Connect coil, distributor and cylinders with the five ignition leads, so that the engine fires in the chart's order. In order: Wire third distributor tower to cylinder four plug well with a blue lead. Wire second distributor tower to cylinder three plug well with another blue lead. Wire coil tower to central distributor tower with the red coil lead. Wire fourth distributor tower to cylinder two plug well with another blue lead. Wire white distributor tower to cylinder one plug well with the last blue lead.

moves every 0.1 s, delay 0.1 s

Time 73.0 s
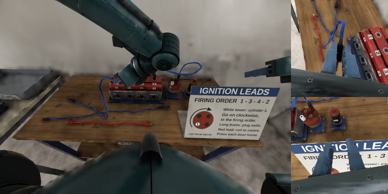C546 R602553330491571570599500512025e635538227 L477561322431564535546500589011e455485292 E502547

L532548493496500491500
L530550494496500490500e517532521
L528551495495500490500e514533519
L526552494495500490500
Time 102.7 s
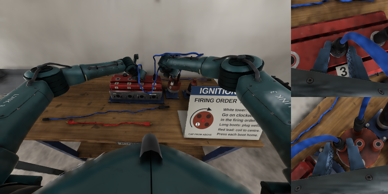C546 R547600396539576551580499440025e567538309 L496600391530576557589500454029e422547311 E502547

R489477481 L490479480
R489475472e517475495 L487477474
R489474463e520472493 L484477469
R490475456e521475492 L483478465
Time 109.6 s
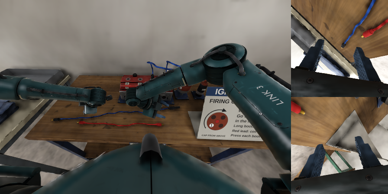C546 R527609325573567513530452583055e549534309 L414610334432568528511547412055e390536293 E502547

R491515499483492497500e485513499 L483515492484501504500
R492514499484492497500e486514498 L485514492484501504500
R493514499484492498500e488515498 L486513492484501504500
R493513499484492498500e488513497 L486513493484501504500
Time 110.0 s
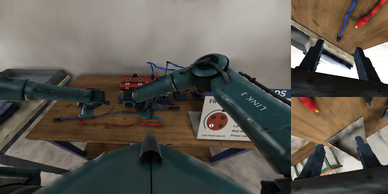C546 R523615324575565505517473595055e543540308 L408616330428568513507526404055e391538294 E502547

R493513499484492498500 L486513493485501504500
R493513499485493499500 L488511494486501504500
R495510499489495500500 L491508495489501503500
R497506499493496500500 L494505497493501502500
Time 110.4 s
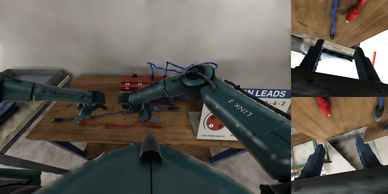C546 R520622324576564498506496600055e539547307 L402622328424565500504505400055e393541296 E502547

hold
R499501500499500500500 L499501500499500500500
L500500500
hold
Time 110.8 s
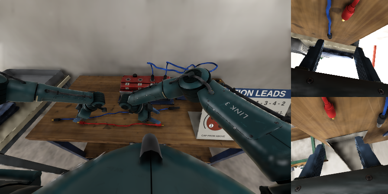C546 R520623324577564497504500600055e538548307 L401623327424564497504500400055e393541296 E502547

hold
hold
R501504500500499500477 L499504500500501500477
R502509499 L498510500500502500500
R504518497 L497518499500505500500
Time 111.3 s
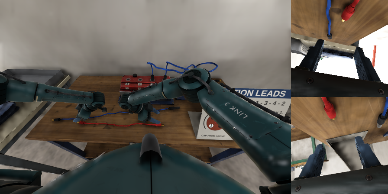C546 R520624324577564497503500600048e538549307 L401625327424564498503500400051e393542296 E502547

R505524496 L497524498500506500500e500514499
R505526496 L497526498500506500500e499520497
R503523498 L497524499500505500500e500520497
R501519499 L498520499501503500500e502515499
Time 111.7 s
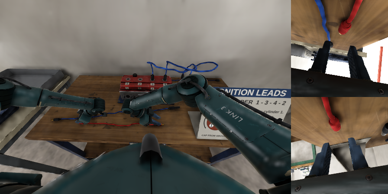C546 R522633322577564497503500600032e538555305 L399634326424564504495500400032e393548295 E502547

R501516499 L500516500e503513500
R500513500e500513496 L500513500e502512499
R500512500e501514496 L500512500e501511498
R500509500 L500509500
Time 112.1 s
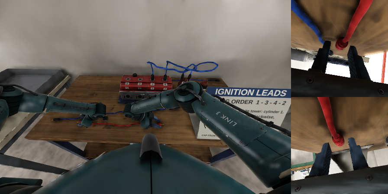C546 R522639322577564497503500600032e537561304 L399640326423564505493501400032e394554295 E502547

R500506500 L500506500
hold
hold
R499502500 L500504500
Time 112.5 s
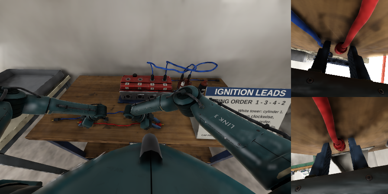C546 R522641322577564497503500600032e536562304 L399641327423563505493500400032e395554295 E502547

R499500500500500501468 L500502500500500499468
L500501500
hold
L499501500
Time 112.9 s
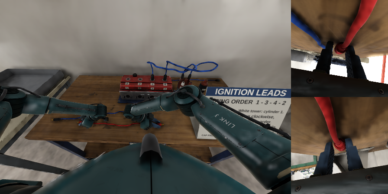C546 R522640322577564497503500600017e537561304 L399641326423564505493500400017e394554295 E502547

hold
hold
R500499500 L499500501
R500492500501500500500 L500497501501500499500
R499483501502500500500 L500491501502500499500
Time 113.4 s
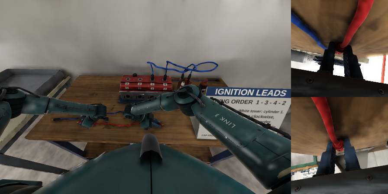C546 R522639322576564498503500600016e538560304 L399641326424564506493501400016e394554294 E502547

R498468501504501500500 L502481500504499499500
R498456501506501500500 L503474500506499499500
R497448501507501501500e512462509 L504470501506499499500
R496445501506502501500e508461507 L504470501506498499500
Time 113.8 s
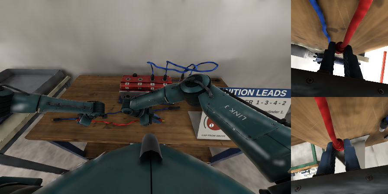C546 R521622322576565503504491600016e542548308 L400631327425565510494508401016e390549292 E502547

R495445501506502500500e501454503 L506470500507498499500e496493496
R494447501508502500500e496450499 L506471500508498498500e492489493
R493456502511503501500e494454496 L506475501511498497500e491488493
R494469502514504503500e496466495 L506482501514497496500
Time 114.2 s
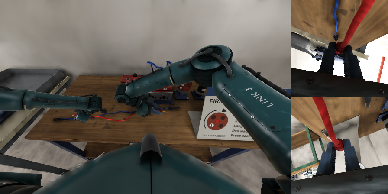C546 R518600323575566509507479598016e542528308 L403619327426566516498521402016e386543289 E502547

R494476502517504504500e500476496 L506486502516496495500
R494479503518504505500e502479496 L506488502517496493500
R494480503517504506500e502481496 L507489502517496492500
R494481503517504506500e503482496 L507490502517496492500
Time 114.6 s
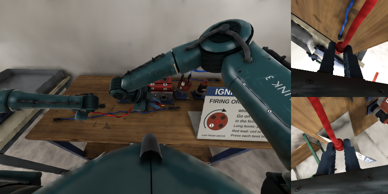C546 R516590324571567521515456589016e543518306 L405613328431567528507544411016e382542284 E502547

R493481503517504507500e499476492 L507490502516496491500
R493482503517505508500e497473490 L508490501516496490500
R492482502516505509500e500477491 L508490501515495489500
R492482502515504510500 L508490502515495489500
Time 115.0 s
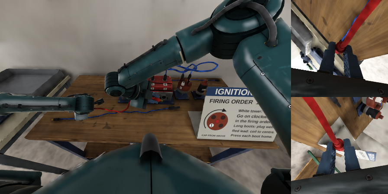C546 R513583325565568533527438574016e542508302 L409608328439569539521562424016e378541279 E502547

R492482502515504511500 L509490502514495488500
R492482502515505512500 L509490501514496487500
R492482502514505512500 L508490501513496487500
R492483502512504511500 L508491501511496488500
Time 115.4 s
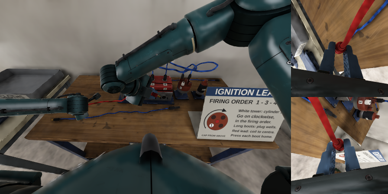C546 R510575326556570544543430557016e545502300 L412604329448570550538570440016e375541273 E502547

R494487502509503508500 L506493501508496491500
R496492501505502505500 L504496501505498494500
R498497500502501503500 L502498500502499497500
R500499500501501501500 L500499500501500499500
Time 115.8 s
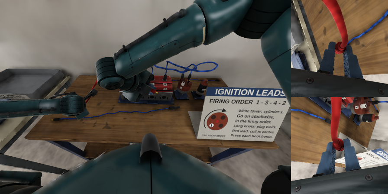C546 R508571326552571549551429548016e547500299 L414602329453571553547571447016e374541271 E502547

L500500500
hold
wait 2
B500497500
B500492500
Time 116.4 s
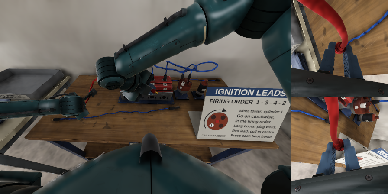C546 R508571326552570549551429548016e547500299 L414602329454570554547571448016e374541271 E502547

B500486500
R501500500 B500481500
B500477500
B501473500
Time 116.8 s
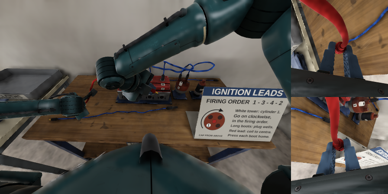C546 R508571326552570549551429548016e548500299 L414602329454570554547571448016e375541270 E502547

B501469500
B501466500
B500464500
B500463500
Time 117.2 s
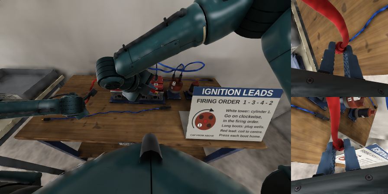C546 R508571326552570549551429548016e549500299 L414602329454570554547571448016e375541270 E502547

B500463500
B501464500
B501465500
B501468500
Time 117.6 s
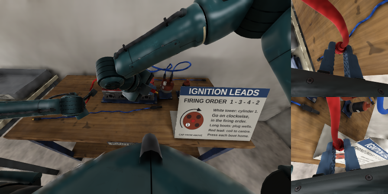C546 R508571326552570549551429548016e548500299 L414602329453570554547571448016e375541271 E502547

B500470500
B500474500
B500478500
B500483500
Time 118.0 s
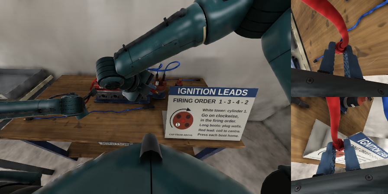C546 R508571326552570549552429548016e547500299 L414602329453570554547571448016e374541271 E502547

B500488500
B500494500
hold
hold
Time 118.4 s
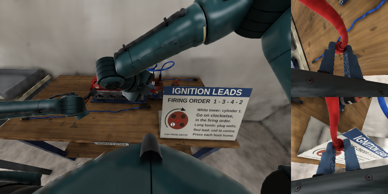C546 R508571326552570549552429548016e546500299 L414602329453570554547571448016e373541271 E502547

R503496501501499502500 L507498501501500498500
R509491501502498504500 L517495502502499495500
R517483502503496508500 L532492504504499491500
R522476503504494511500 L544489505505499488500
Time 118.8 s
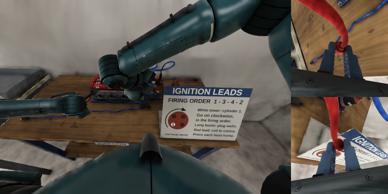C546 R510568327548571551553430548016e554496298 L419600330457572555551570450016e376541274 E502547

R525472504505494513500 L551487506506498486500
R527471504505494514500 L553486507506498485500e522500531
R528472506505493515500 L553487509506498484500e523498530
R529473508505493515500 L552487511507498484500e524500528
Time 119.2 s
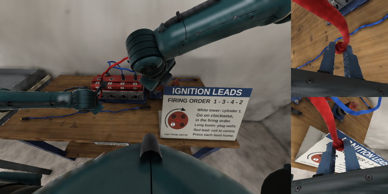C546 R521556328528575560562438548016e581492290 L440595332471574560566561457016e385541287 E502547

R531477510505493515500 L551488513507498484500e526503526
R533481513504493515500 L549489516506498483500e524504522
R537487517501493515500 L547491521503498483500e525503520
R540492521497493515500 L546493526501498483500
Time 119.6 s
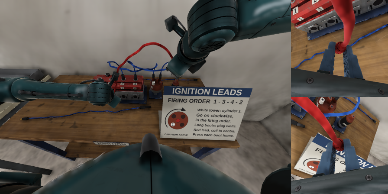C546 R535547333504574567569450552016e608500278 L462590338487574565581546464016e395543298 E502547

R542498524495493515500 L542495529500498483500
R541502527495493515500 L537496531499498483500
R539508529495493515500 L534497532499498484500
R536513531495493514500 L533498533499498484500
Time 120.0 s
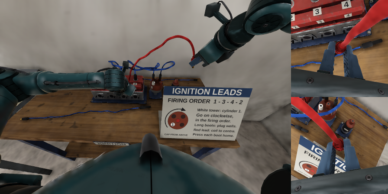C546 R552546344480577561572470562016e624516266 L479588351503577564591524467016e404546303 E502547

R531518534495494512500 L532499533499498486500
R526522535495496510500e500512506 L531499532499498490500e524503511
R519527537496497507500 L530500529499499493500e527500512
R513531538497497505500 L530499528500500495500
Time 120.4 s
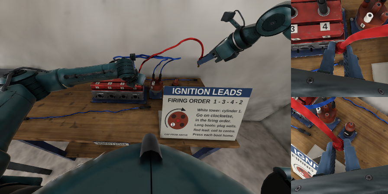C546 R563553356463577553571486569016e625522266 L492587363514577563595508470016e412548307 E502547

R506535537497497504500 L529500527500500497500
R501536536496498503500 L528500525499500497500
R497536532497498503500 L526501523
R493534529498498502500e480514527 L525501522500500499500
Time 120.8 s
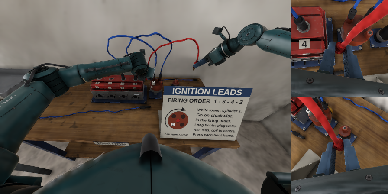C546 R567569374456577546569496572016e618529280 L506587375519577561595501470016e428548312 E502547

R489533524499499501500e480512525 L524502520
R485531520 L521502519
R482530516499500500500 L520503518501500500500
R482528514 L519503516
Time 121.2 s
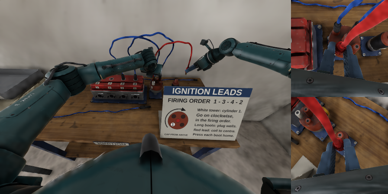C546 R562583384453577544568499573016e609535290 L516589384519577561596500470016e441548313 E502547

R487521510500499501500 L514503512
R492513506 L509501507
R496505503500500500500 L504500503
hold
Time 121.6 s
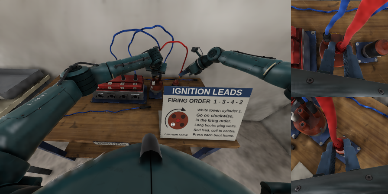C546 R557591388452576543567500574016e605539293 L522590388519577561596500470016e448549313 E502547

hold
hold
hold
hold
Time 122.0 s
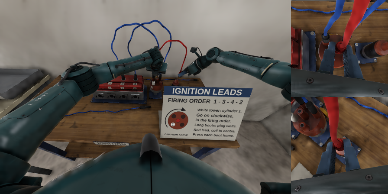C546 R557591388453577543567500574016e605539294 L522590388519577561596500470016e448549313 E502547

hold
hold
hold
hold
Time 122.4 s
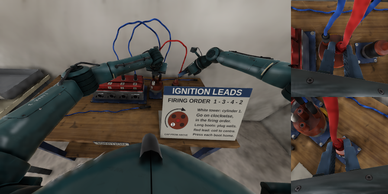C546 R557591388453577543567500574016e605539294 L522590388519577561596500470016e448549313 E502547

hold
hold
hold
hold
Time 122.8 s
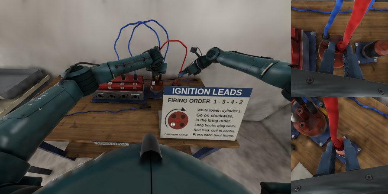C546 R557591388453577543567500574016e605539294 L522590388519577561596500470016e448549313 E502547

hold
hold
hold
hold
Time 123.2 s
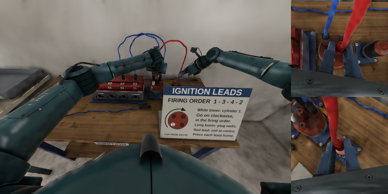C546 R557591388453577543567500574016e605539294 L522590388519577561596500470016e448549313 E502547

hold
hold
hold
hold
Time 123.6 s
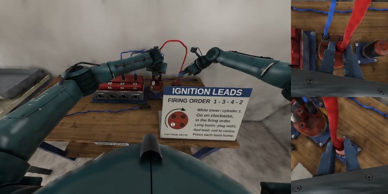C546 R557591388453577543567500574016e605539294 L522590388519577561596500470016e448549313 E502547

hold
hold
hold
R499501501 L501503502
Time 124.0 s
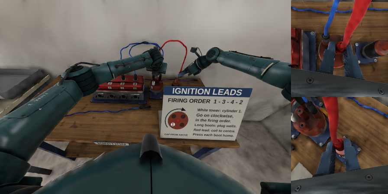C546 R557591388453577543567500574016e605539294 L522590388519577561596500470016e448549313 E502547

R497503502 L501505504
R496505503 L502509505
R496507504 L503511506
R497507503 L502511504
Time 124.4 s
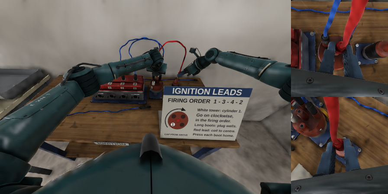C546 R556593389453577543567500574016e603540295 L522592390519577561596500470016e450550313 E502547

R498507501 L501509502
R499508500 L500508500
R500508500 L500508500
R500506500 L500506500
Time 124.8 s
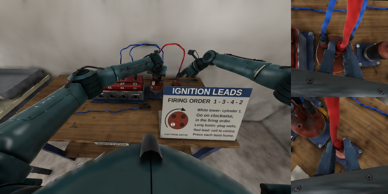C546 R555596390453577543567500574016e603542295 L523596391519576562596500470016e451552313 E502547

R501506500 L500507500
L500507500
hold
hold
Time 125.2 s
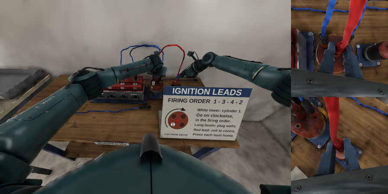C546 R555597390452576544567499574016e603542296 L523596391519576562596500471016e451552313 E502547

hold
R501503499
hold
hold
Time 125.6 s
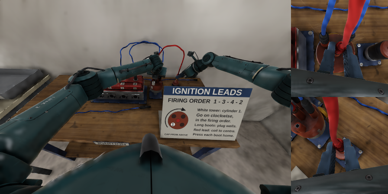C546 R555597390452576544567499574016e603542296 L523597391519576562596500471016e451552313 E502547

R501508499 L500508500
R500514499e497502502 L500513500e500503499
R500518499499502499500 L500517500499499500500e502503499
R500519499499503499500 L500520500499498500500
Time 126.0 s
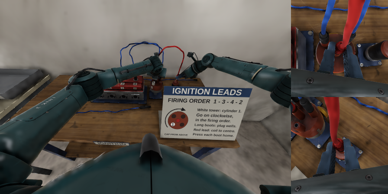C546 R555599391452576545568499573016e603543296 L523599391519575563596500471016e451553313 E502547

R500519499498497499500 L500520500498501500500
R500518500496492499500 L500520501497504501500
R500515500496498499500 L500518501496501501500
R500514499498505499500 L500516501497497501500
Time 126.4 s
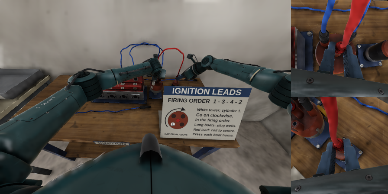C546 R556600391451575544566499576016e602544297 L523600391521574563595500469016e451553313 E502547

R500510499498504499500 L500512500
R500506499497499499500 L501508500497500501500
R500501500497497498500 L501503500497501501500
R500498500 L500499500
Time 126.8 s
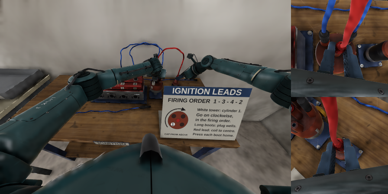C546 R555599390452576545568500573016e602543296 L523599391519575563596499471016e451553313 E502547

R500497499
R500497499500500500500
R501498499 L500500500
R501499499 L500501500
hold
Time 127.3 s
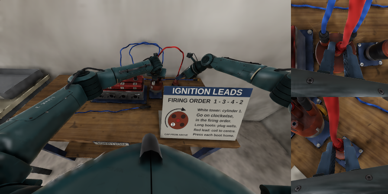C546 R555599390453577543567500574016e602543296 L522599390519577561596499471016e451553312 E502547

hold
R500500499500500500510 L500501500500500500510
R500500499500500500509 L500501500500500500509
hold
hold
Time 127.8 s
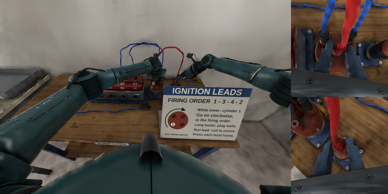C546 R555599390453576544567500574025e602543296 L522600390519577561596499471025e451553312 E502547

R502498499 L500499498
R503495497 L499495496
R506489494 L497490492
R510484491e513488490 L496484487
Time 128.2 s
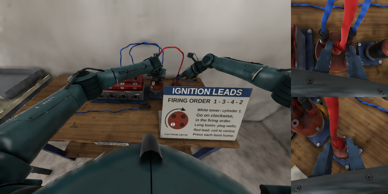C546 R556598389453577543567500574025e604542294 L522598389519576561596500471025e449552313 E502547

R514477488e516484488 L494480480
R517470485 L492478474
R519464483 L491478469
R521460481 L489478464
